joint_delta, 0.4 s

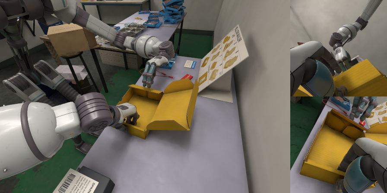R joints 94 54 -82 105 92 -52 -32, 667 -153 41, -1 -4 -100, 25 97 -4, 3, tips 15 44 151, 26 65 152, 6 71 152. L joints 62 37 -35 89 125 -68 -76, 687 76 110, -3 -70 -71, 2 71 -70, 39, tips 24 -32 152, 30 -90 154, 6 -94 154. Torso joints 429. Base. Camera 878 -413 533, -29 66 -70, 93 36 -5

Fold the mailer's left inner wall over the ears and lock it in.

R490496496487504505486497t510533487i503482492m500495498 L498493499483497494486489t498495500i500505500m500503500 T499 B500500500
